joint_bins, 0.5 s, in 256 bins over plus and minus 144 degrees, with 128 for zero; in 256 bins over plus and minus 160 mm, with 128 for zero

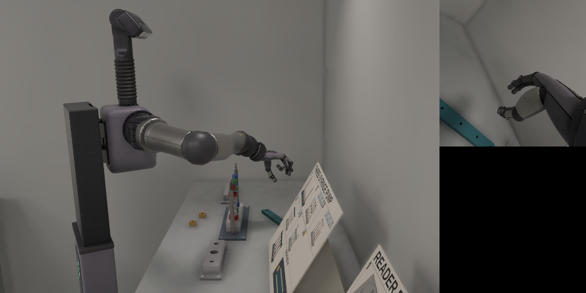R joints 90 81 79 130 -151 -56 72, 502 -232 177, 33 -6 -94, 94 -3 33, 39, tips 12 13 104, 20 65 105, 5 65 105, -8 34 55. Torso joints 809. Base. Camera -242 -1506 604, 37 90 -21, 92 -39 -4

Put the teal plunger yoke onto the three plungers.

124 119 122 114 139 134 123 125 128 128 128 128 128 128 128 128 128 128 128 128 128 128 128 128
